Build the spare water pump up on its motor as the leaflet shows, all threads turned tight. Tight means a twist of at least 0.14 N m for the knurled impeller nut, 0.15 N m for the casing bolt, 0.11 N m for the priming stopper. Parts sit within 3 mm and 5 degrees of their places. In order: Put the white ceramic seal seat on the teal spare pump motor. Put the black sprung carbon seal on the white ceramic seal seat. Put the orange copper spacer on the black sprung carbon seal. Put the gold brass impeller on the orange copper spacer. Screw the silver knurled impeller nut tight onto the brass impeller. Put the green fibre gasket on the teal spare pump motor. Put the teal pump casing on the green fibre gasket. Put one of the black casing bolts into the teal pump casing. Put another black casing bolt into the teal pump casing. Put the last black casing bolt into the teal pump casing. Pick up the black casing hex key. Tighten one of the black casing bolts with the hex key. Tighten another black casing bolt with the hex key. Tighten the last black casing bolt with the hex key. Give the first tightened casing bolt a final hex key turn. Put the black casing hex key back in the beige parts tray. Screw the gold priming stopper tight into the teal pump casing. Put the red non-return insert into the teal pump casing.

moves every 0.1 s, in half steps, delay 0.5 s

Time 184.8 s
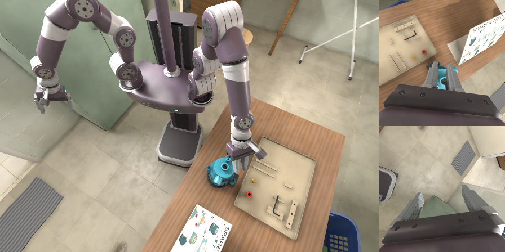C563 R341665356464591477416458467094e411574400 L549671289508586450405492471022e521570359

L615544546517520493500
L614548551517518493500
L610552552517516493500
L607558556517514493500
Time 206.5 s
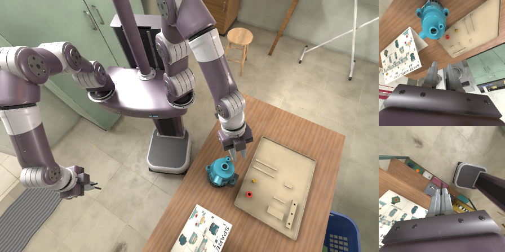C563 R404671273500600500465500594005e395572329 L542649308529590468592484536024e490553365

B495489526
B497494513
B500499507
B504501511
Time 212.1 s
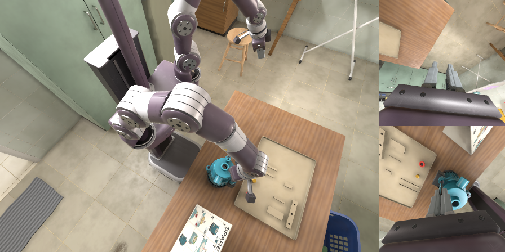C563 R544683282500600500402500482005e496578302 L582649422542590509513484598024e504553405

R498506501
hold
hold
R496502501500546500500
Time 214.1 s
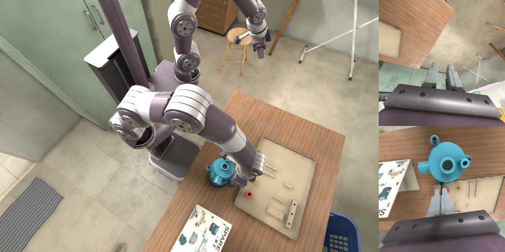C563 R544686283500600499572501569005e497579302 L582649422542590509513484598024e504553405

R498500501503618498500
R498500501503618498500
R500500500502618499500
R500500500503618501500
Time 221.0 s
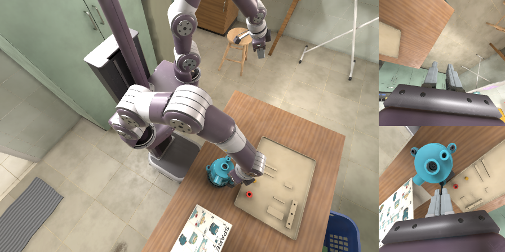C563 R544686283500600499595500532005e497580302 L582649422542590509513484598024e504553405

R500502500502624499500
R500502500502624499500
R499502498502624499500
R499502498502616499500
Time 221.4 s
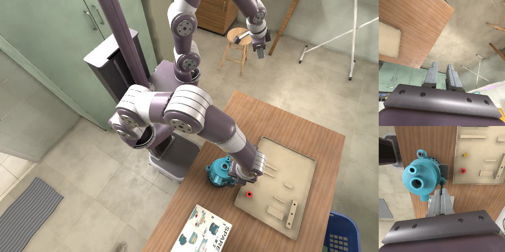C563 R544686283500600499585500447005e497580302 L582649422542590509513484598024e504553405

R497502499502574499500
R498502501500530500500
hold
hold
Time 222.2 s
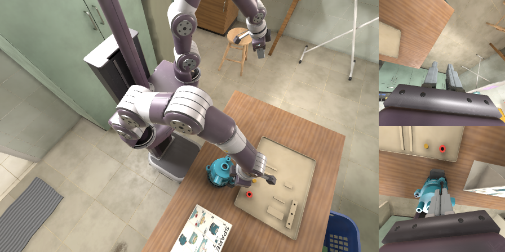C563 R544686282500600499480499402005e497580302 L582649422542590509513484598024e504553405

R495490503500384500500
R497496502500382500500
R497498499500382500500
R496498501500380500500
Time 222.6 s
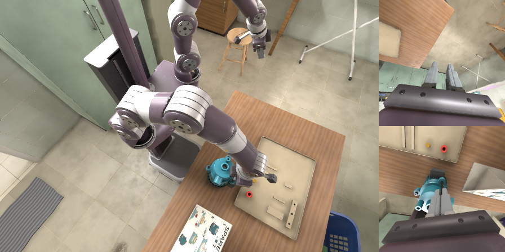C563 R544684282500600500500500400005e496579302 L582649422542590509513484598024e504553405

R496498501500378500500
R496498501500378500500
R496498501500380500500
R494498499500382500500
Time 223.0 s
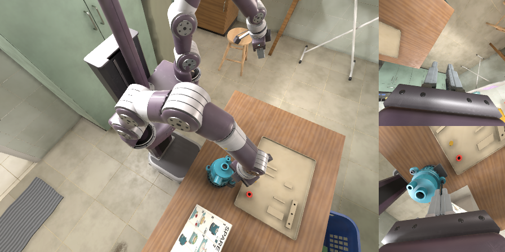C563 R544683283500600500581500442005e496578302 L582649422542590509513484598024e504553405

R494498499500380500500
R496498498500380500500
R496498498500380500500
R497498499500380500500
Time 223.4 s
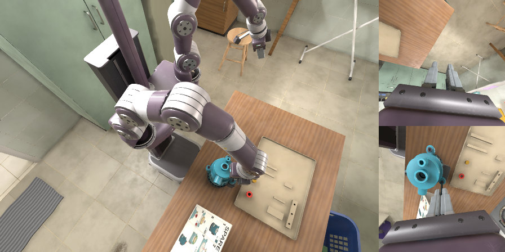C563 R544683283500600500599500515005e496578302 L582648422542590509513484598024e504553405

R497498499500378500500
R499498498500380500500
R498498497499380498500
R499498498499380498500
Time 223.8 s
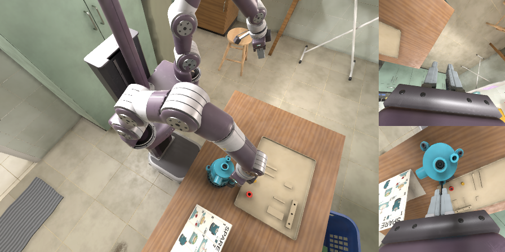C563 R543683282500600500542500591005e495578302 L582649422542590509513484598024e504553405

R499498498499380498500
R499498498499378498500
R499500498499378498500
R500498500500380500500
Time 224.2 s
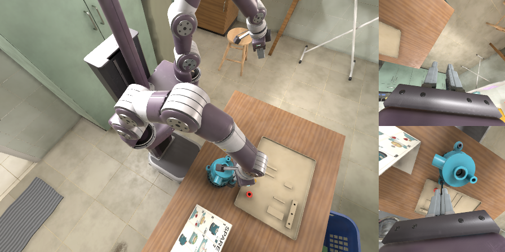C563 R543683282500600500468500595005e495578302 L582649422542590509513484598024e504553405

R500498500500380500500
R500498500499388498500
R498498501499428498500
R498498501499474498500
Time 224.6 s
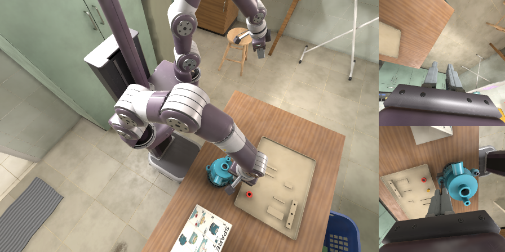C563 R543683282500600500403500526005e495578302 L582649422542590509513484598024e504553405

R498498501500494500500
hold
hold
R497504499
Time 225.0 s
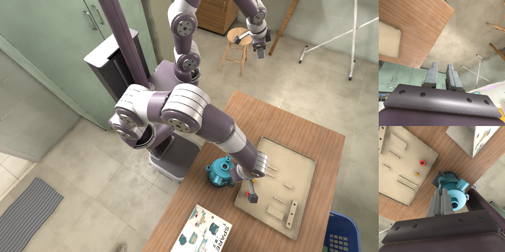C563 R544683282500600500406500465005e496578302 L582649422542590509513484598024e504553405

R496508498
R497510499
R497508499
R497510499
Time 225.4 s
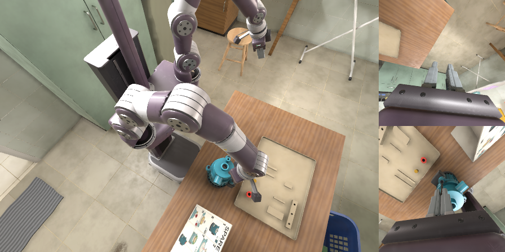C563 R544683282500600500407500462005e496579302 L582649422542590509513484598024e504553405

R497510499500508500500
R497508499500548500500
R497502499500594500500
R494502499500618500500
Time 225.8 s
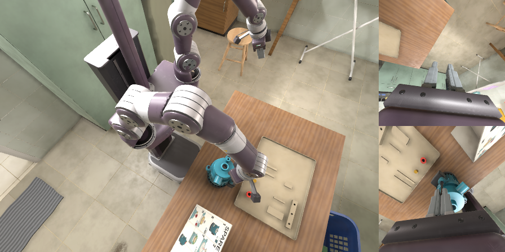C563 R544685282500600500407500462005e497580301 L582649422542590509513484598024e504553405

R494502499500622500500
R496502501500622500500
R496502501500622500500
R496502501500624500500
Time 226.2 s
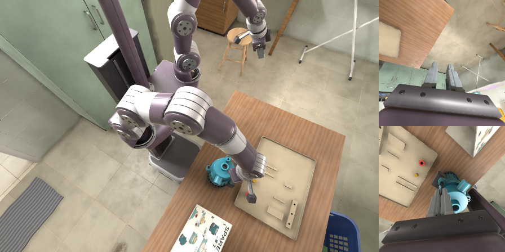C563 R544686282500600500400500506005e497580301 L582649422542590509513484598024e504553405

R496502501501624502500
R497502502501624502500
R497502502500622500500
R497502502502622499500
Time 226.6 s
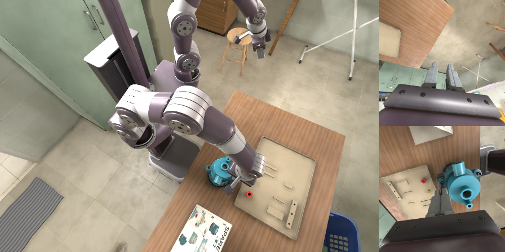C563 R543686282500600500432501573005e497580301 L582649422542590509513484598024e504553405

R497502502502622499500
R497502502502624499500
R498502501503624501500
R498502501503624501500
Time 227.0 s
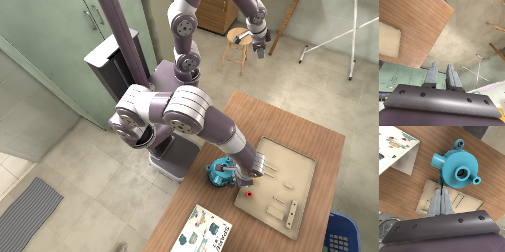C563 R543686282500600499514501599005e497580302 L582649422542590509513484598024e504553405

R498502501500624500500
R498502501500624500500
R498502501502624499500
R500502500502622499500
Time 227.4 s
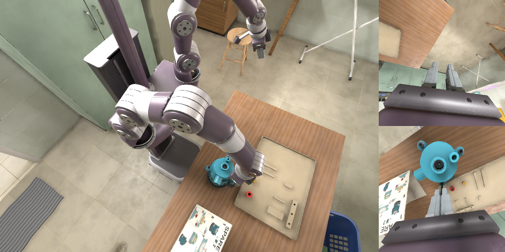C563 R543686283500600500585500552005e497580302 L582649422542590509513484598024e504553405

R500502500502622499500
R500502500500624500500
R499502498500622500500
R499502498502624499500
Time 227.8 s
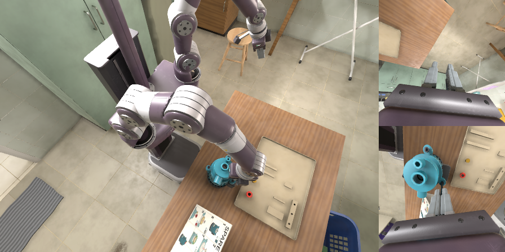C563 R544686283500600500594500466005e497580302 L582649422542590509513484598024e504553405

R499502498501616497500
R497502499499574498500
R498502501500528500500
hold
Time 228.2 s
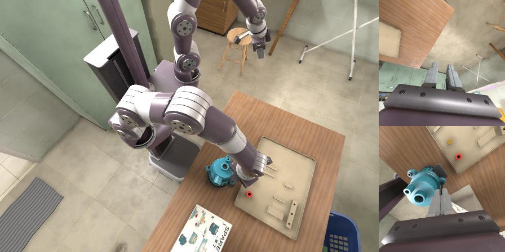C563 R544686282499600500524500403005e497581302 L582649422542590509513484598024e504553405

R498502501500502500500
R497502499
hold
R497500499
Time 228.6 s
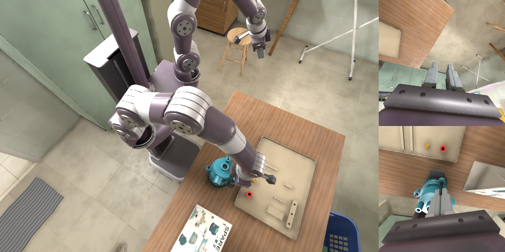C563 R544686282500600500480500402005e497580301 L582649422542590509513484598024e504553405

R498494501500492500500
R498486501500480500500
R498480501500442500500
R497482502501404497500
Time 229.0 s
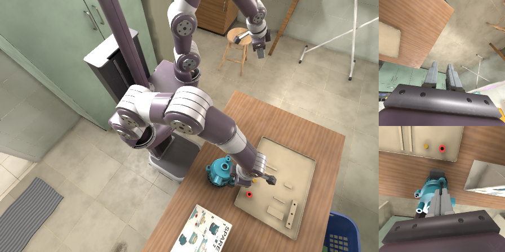C563 R544686282500600500480500402005e497581301 L582649422542590509513484598024e504553405

R495490503502384499500
R496496501500382500500
R497498499500380500500
R497498499500380500500
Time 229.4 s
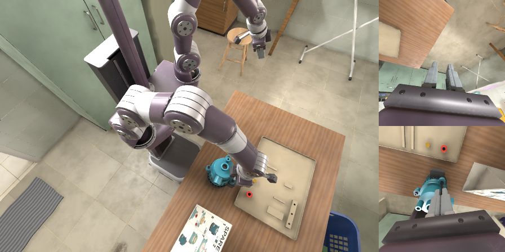C563 R544684282500600500500500400005e496579302 L582649422542590509513484598024e504553405

R496498501500380500500
R494498502500380500500
R496498501500382500500e503492498 Le500502500
R496498501500378500500
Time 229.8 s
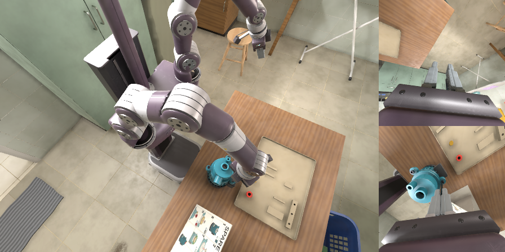C563 R544683283500600500581500442005e496579302 L582649422542590509513484598024e504553405

R496500498500378500500
R496498498500382500500
R496498498500380500500
R496498498500380500500
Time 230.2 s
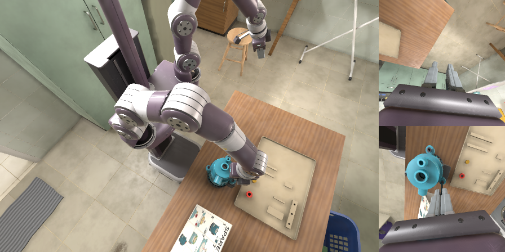C563 R543683283500600500599500513005e496578302 L582648422542590509513484598024e504553405

R496498498500378500500
R497498499499380498500
R499498498499380498500
R499498498500380500500
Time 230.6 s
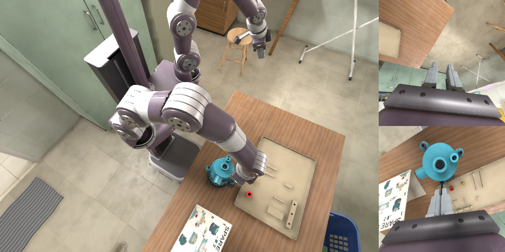C563 R543683283499600500553500585005e496578302 L582649422542590509513484598024e504554405

R499498498500378500500
R499498498500380500500
R499498498499378498500
R500498500499380498500
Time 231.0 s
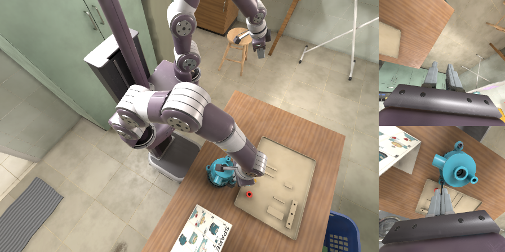C563 R543683282500600500469500595005e496578302 L582649422542590509513484598024e504554405

R500498500499378498500
R500498500500386500500
R498498501500428500500
hold
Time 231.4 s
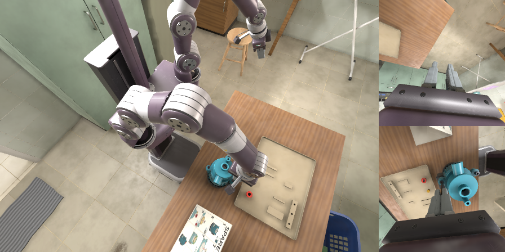C563 R543683282500600500407500538005e496578301 L582649422542590509513484598024e504554405

R497498499500496500500
hold
hold
R498504501
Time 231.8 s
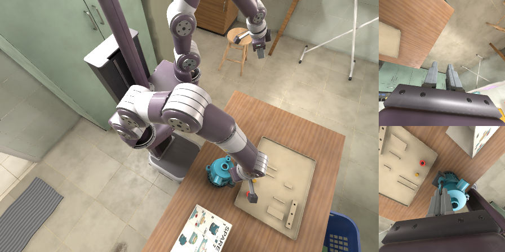C563 R544683282500600500407500464005e496578302 L582649422542590509513484598024e504554405

R498510501
R498512501
R498510501
R497508499
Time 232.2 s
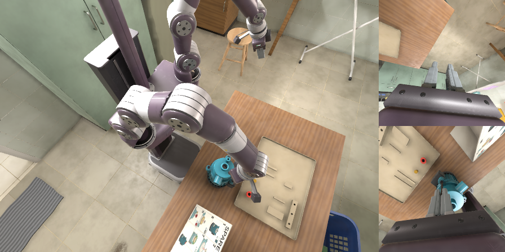C563 R544683282500600500407500463005e496578301 L582649422542590509513484598024e504554405

R497508499499506498500
R497506499500548500500
R497502499500594500500
R496502501502616499500
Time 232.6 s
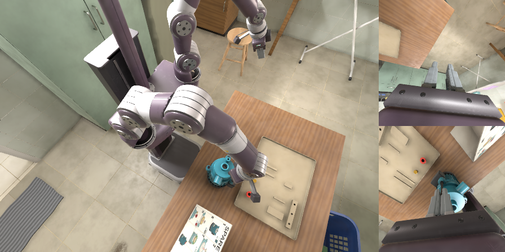C563 R544686282499600500407499463005e497579301 L582649422542590509513484598024e504554405

R496502501500622500500
R496502501500624500500
R496502501501624502500
R496502501502622499500
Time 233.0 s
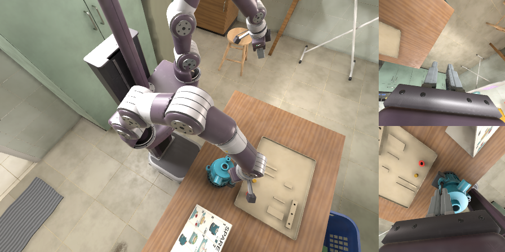C563 R544686282500600500400500495005e498580301 L582648422542590509513484598024e504553405

R497502502502622499500
R497504502502624499500
R497504502503624501500
R498504504503622501500
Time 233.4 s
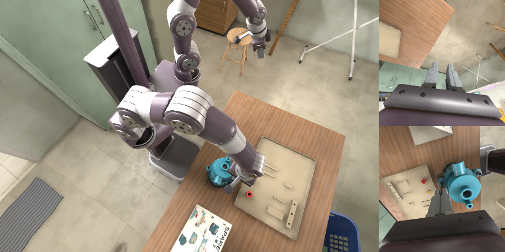C563 R543686282500600500441500581005e497580301 L582649422542590509513484598024e504554405

R498504504501624502500
R498504504500624500500
R498504501502622499500
R498504501502624499500
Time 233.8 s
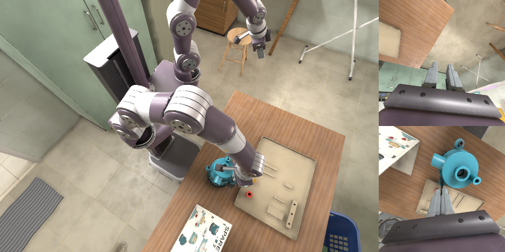C563 R543686282500600500525500597005e497580301 L582649422542590509513484598024e504554405

R498504501502622499500
R498504501502622499500
R500504500502622499500
R500504500502622499500
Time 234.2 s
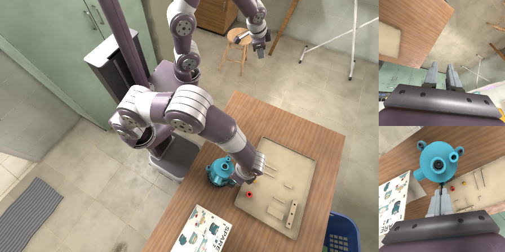C563 R544686283500600499591501542005e497580302 L582649422542590509513484598024e504554405

R500504500502624499500
R500504500502624499500
R500504500502622499500
R500504500502622499500
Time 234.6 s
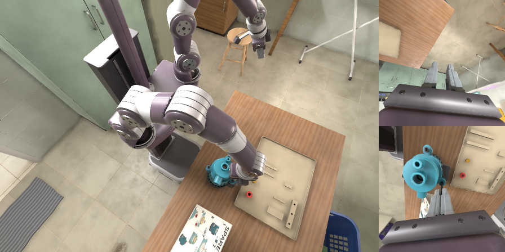C563 R544687283500600499594500467005e498580302 L582648422542590509513484598024e504554405

R499504498502616499500
R498504501499576498500
R498502501499530498500
hold
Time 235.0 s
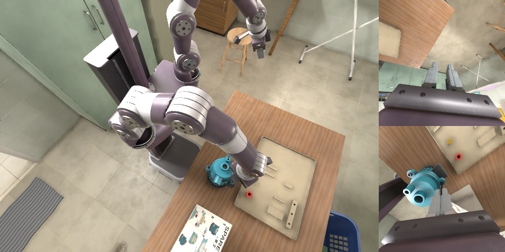C563 R544687282499600500535500406005e498580301 L582648422542590509513484598024e504554405

hold
R500494500502494499500
R498486501502480499500
R498480501500444500500
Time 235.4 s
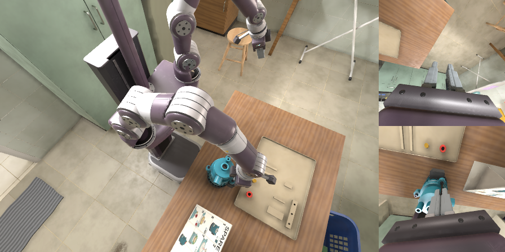C563 R544687282500600499481499402005e498580301 L582649422542590509513484598024e504554405

R497484502499408498500
R497490502500388500500
R497496502500386500500
R497498502500386500500
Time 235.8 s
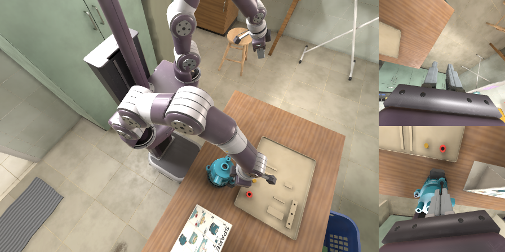C563 R544686282499600500487500401005e497580301 L582649422542590509513484598024e504554405

R496498501502386499500
R496498501500384500500
R496498501500386500500
R496498501500384500500
